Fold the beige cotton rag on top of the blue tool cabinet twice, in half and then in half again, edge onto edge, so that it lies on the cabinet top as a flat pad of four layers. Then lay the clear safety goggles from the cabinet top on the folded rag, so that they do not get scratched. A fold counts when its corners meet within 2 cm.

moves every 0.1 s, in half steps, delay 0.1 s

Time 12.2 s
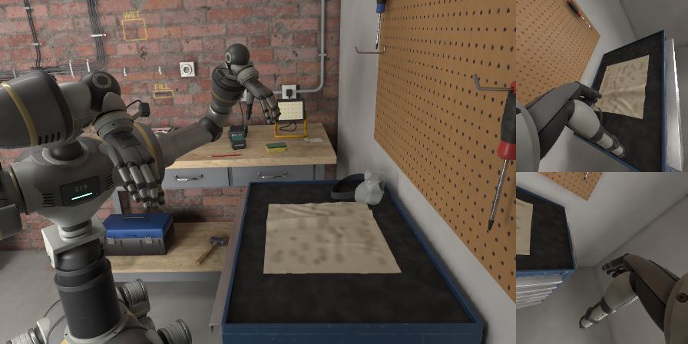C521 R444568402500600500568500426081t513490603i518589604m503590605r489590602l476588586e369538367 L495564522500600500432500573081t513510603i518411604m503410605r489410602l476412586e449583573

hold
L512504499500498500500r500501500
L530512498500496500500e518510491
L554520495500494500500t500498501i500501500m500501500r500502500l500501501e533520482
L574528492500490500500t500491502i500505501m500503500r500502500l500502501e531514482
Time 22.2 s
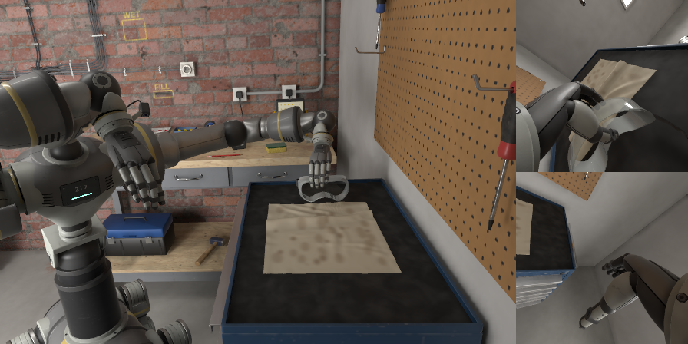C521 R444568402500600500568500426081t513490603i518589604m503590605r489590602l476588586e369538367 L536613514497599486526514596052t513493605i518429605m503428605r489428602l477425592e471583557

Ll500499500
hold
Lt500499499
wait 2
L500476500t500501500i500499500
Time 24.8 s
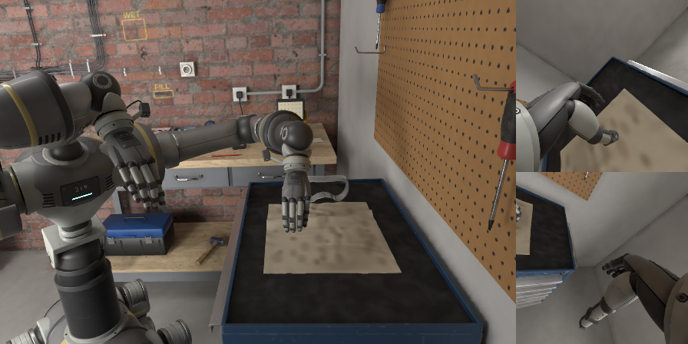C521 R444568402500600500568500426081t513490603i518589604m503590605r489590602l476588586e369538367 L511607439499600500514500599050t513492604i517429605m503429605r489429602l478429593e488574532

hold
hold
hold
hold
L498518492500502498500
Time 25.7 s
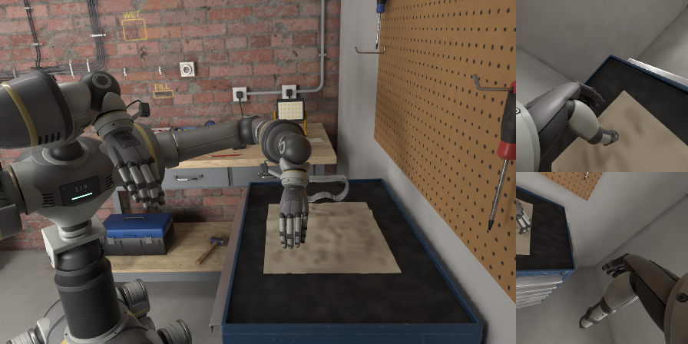C521 R445568402500600500568500426081t513490603i518589604m503590605r489590602l476588586e369538367 L510616434500600500516500599050t513492604i517429605m503429605r489429602l478430593e489573529

L500530494e502500496
L500524496
L498524498
L500524498
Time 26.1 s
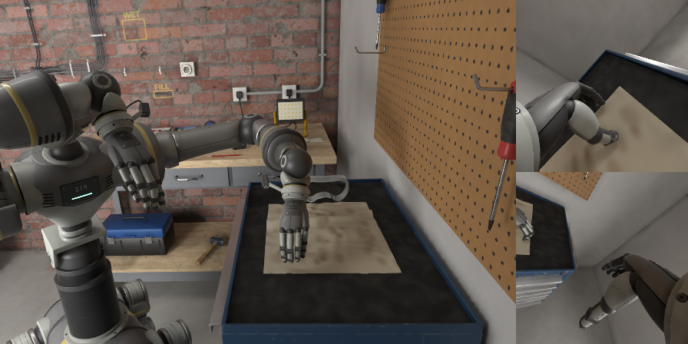C521 R444568402500600500568500426081t513490603i518589604m503590605r489590602l476588586e369538367 L510622433500600500517500599050t513492604i517429605m503429605r489429602l478430593e489573528

L500522500
L500514500
hold
hold
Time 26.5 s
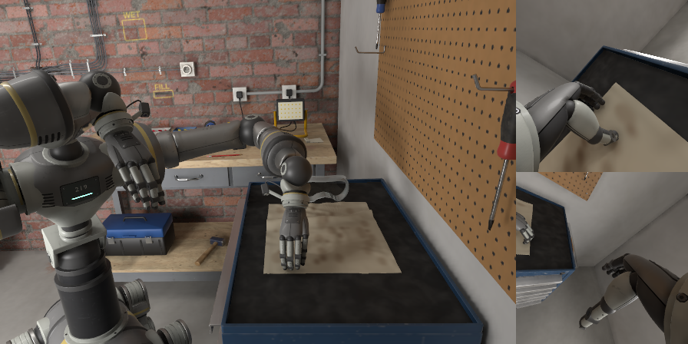C521 R444568402500600500568500426081t513490603i518589604m503590605r489590602l476588586e369538367 L510625433500600500517500599050t513492604i517429605m503429605r489429602l478430593e489574528

L487502483
L474504465
L465504454
L463504452
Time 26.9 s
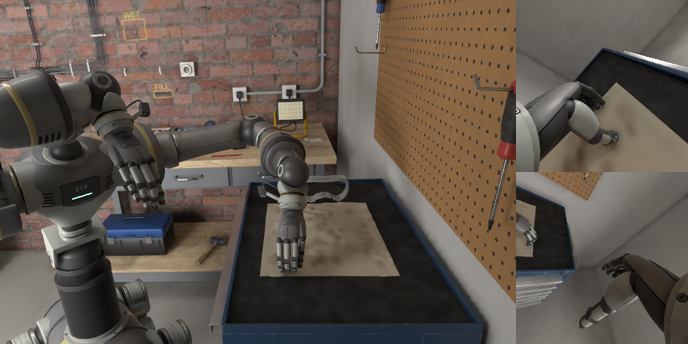C521 R444568402500600500568500426081t513490603i518589604m503590605r489590602l476588586e369538367 L506625428500600500517500599050t513492604i517429605m503430605r489429602l478430593e491573524

L465504454i501500500
L470500462
L481478477m501499501
L498452496t500499501i500501501m501500501
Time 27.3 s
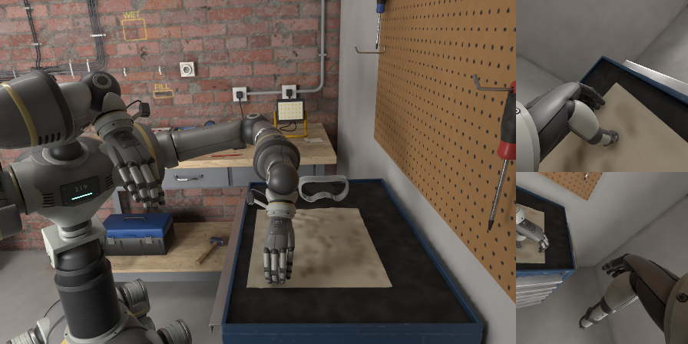C521 R444568402500600500568500426081t513490603i518589604m503590605r489590602l476588586e369539367 L500625419500600500517500599050t513492604i518430605m503430605r489429602l478430593e492570518

L527436519498498500500t500499500i500501500m500501500
L554438539500494498500t500498500r500501500l499496499
L575454554500490498500t500495500i499502500l499499499
L585468559500488498500t500499500m500501500l499496499e492510532
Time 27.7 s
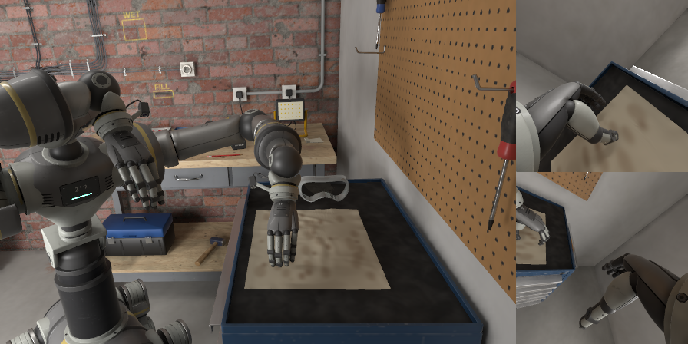C521 R444568402500600500568500426081t513490603i518589604m503590605r489590602l476588586e369538367 L507613424501600500514500599048t513491605i518431605m503430605r489429602l478429593e490568523

L587474561500488496500t500497500i500502500m500501500r500502500l499500499e493512526
L588476563500490496500t500500499m500502500l499496499e493508522
L588476563500490496500t500497500i500502500m500501500r500502500l500501499
L588476563500490496500t499500500i500501500m500502500l500497499
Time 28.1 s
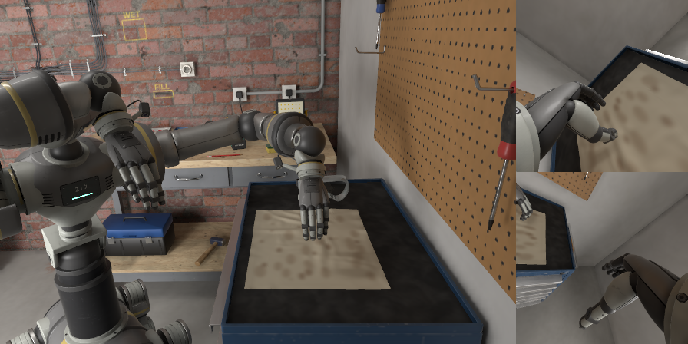C521 R444568402500600500568500426081t513490603i518589604m503590605r489590602l476588586e369538367 L526607438503600499506501600043t513488604i518433605m503431605r489431602l477428593e489570528

L589474561502488496500t500500501r500502500l501506500
L587474561500488496500m500502500l499496499
L581476558500490496500l500504499
L575480554500490496500t500499500i500501500r500501500l499493498
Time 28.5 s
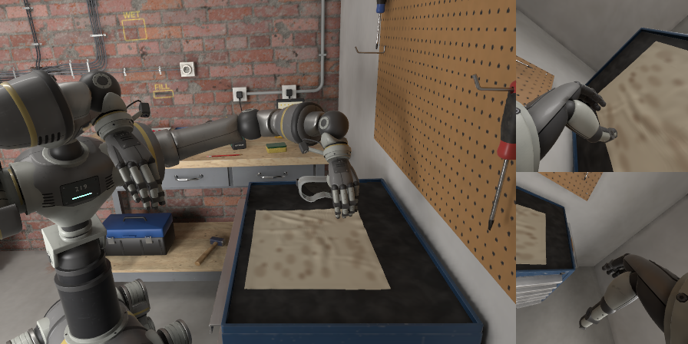C521 R444568402500600500568500426081t513490603i518589604m503590605r489590602l476588586e369538367 L545602451506600499498501600042t513488605i518434605m503433605r489433602l478431593e489569527

L558484541m500501500l499500499
L542488528502496498500
L521494513
L506498506500498500500l500501500
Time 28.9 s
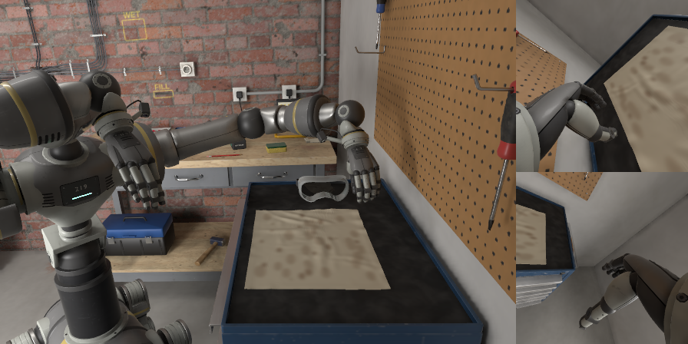C521 R444568402500600500568500426081t513490603i518589604m503590605r489590602l476588586e369538367 L556598459507600500494501600040t513487605i518434605m503434605r489433602l477430592e490567524

Ll500502500
hold
hold
R500502502
R500504506504498502500
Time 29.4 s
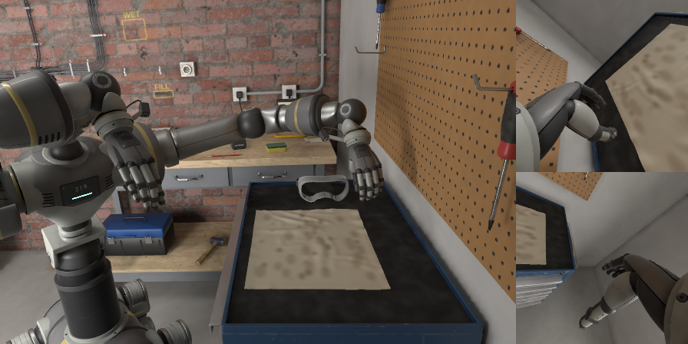C521 R444568402500600500568500426081t513490603i518589604m503590605r489590602l476588586e369538367 L556598459507600500493501600040t513487605i518434605m503434605r489433602l477432592e490567524

R499508510508496504500
R499512516512496503500e496502496
R497516522518494505500e494498498
R496518530522492507500e496500498 L500500500
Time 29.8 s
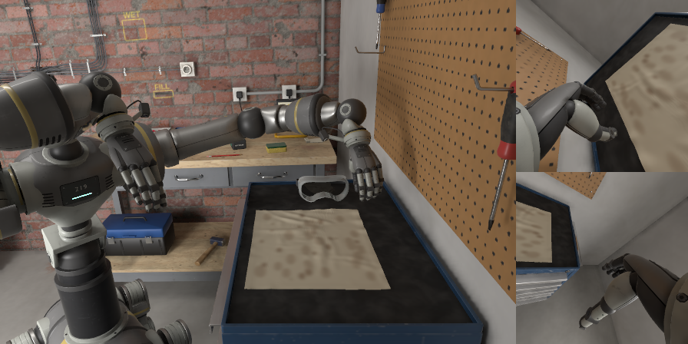C521 R444570405498600507570507429081t513490603i518589604m503590605r489590602l476588586e369539367 L556598459507600500493501600040t513487605i518434605m503434605r489433602l477432592e490567524

R496520534526492507500e500506496
R496520542532490506500e498508494
R493518548536490508500e498508494
R489514555541492510500e498508494
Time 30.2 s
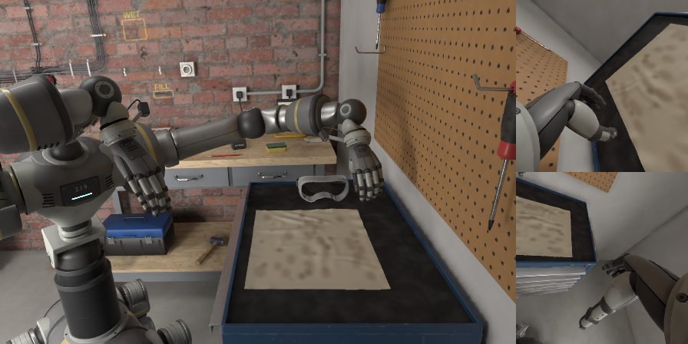C521 R443574414492596528573525437081t513490603i518589604m503590605r489590602l476588586e369540366 L556598459507600500493501600040t513487605i518434605m503434605r489433602l477432592e490567524

R489510561547492510500e500510494
R491504563551494509500e498512492
R489496565557496511500e498512492
R490484567561500511500e493512490
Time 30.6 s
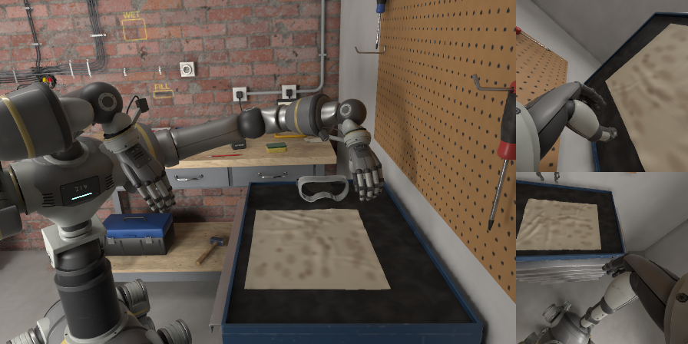C521 R441575426484583554574546451081t513490603i518589604m503590605r489590602l476588586e368542365 L556598459507600500493501600040t513487605i518434605m503434605r489433602l477432592e490567524

R493474564563504511500e493512490
R499462562567508510500e495514490
R505452556571512512500e497516490
R512440543573516514500e495516490
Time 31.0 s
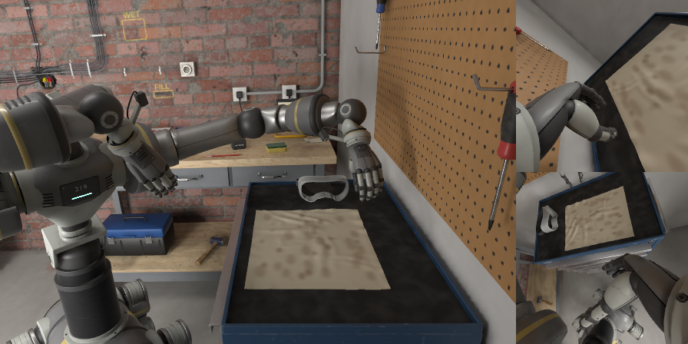C521 R439569442481548585569569477081t513490603i518589604m503590605r489590602l476588586e367544363 L556598459507600500493501600040t513487605i518434605m503434605r489433602l477432592e490567524

R522432529573522516500e495516490
R533428514573528518500e493516490
R544430496573534520500e495518490
R555432477573538524500e493516490
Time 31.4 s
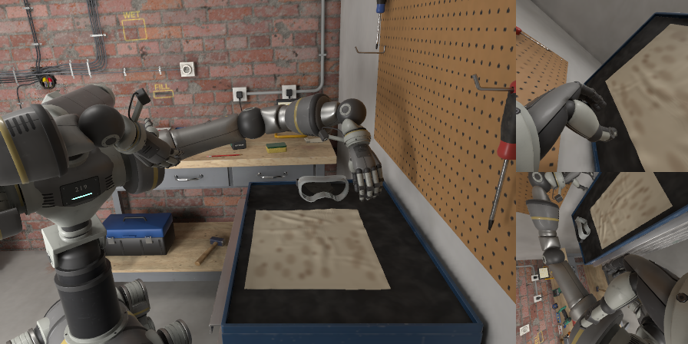C521 R446551449496489599558581511081t513490603i518589604m503590605r489590602l476588586e366548361 L556598459507600500493501600040t513487605i518434605m503434605r489433602l477432592e490567524

R562442459574542528500e493516490
R571454440570546530500e493518490
R574472422566550536500e493520490
R573494408564552541500e491518490
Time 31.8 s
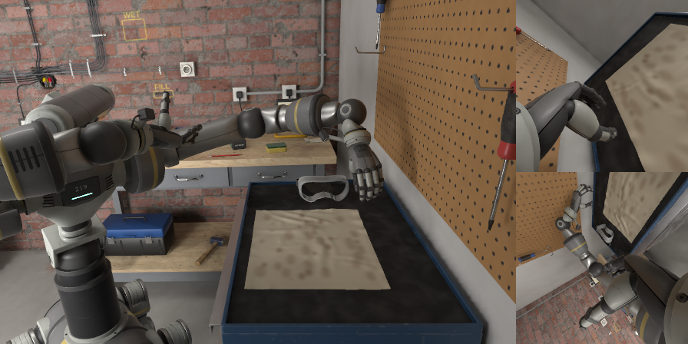C521 R461538438533445576549579536081t513490603i518589604m503590605r489590602l476588586e365552359 L556598459507600500493501600040t513487605i518434605m503434605r489433602l477432592e490567524

R569520400561554545500e491518490
R562544394557554551500
R552564395553552555500
R539584398549550557500e494518492
